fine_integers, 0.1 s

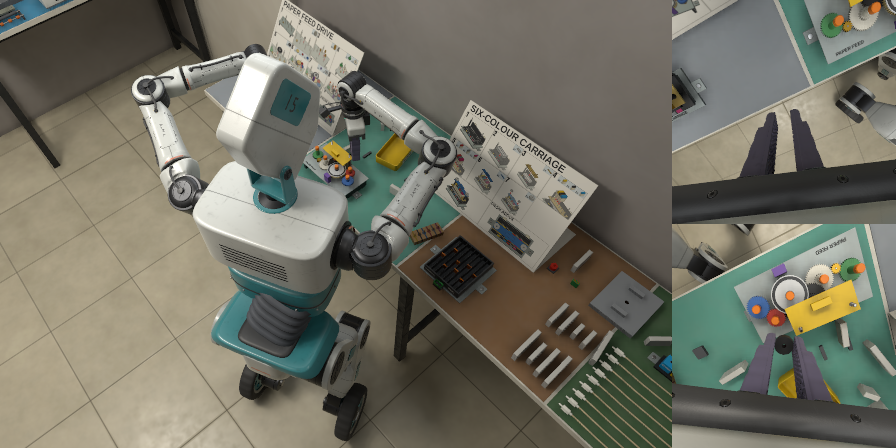R 467 -26 924, -1 0 -100, 86 52 -1, 24. L 470 260 937, 0 0 -100, -69 -72 0, 19. Base. Camera -543 -473 2150, 50 27 -82, 40 -92 -6
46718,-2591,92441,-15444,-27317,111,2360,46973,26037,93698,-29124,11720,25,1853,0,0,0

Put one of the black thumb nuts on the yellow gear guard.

47794,-556,91879,-14882,-27704,7,0,46972,26031,93706,-29140,11710,23,1853,-1,3,5
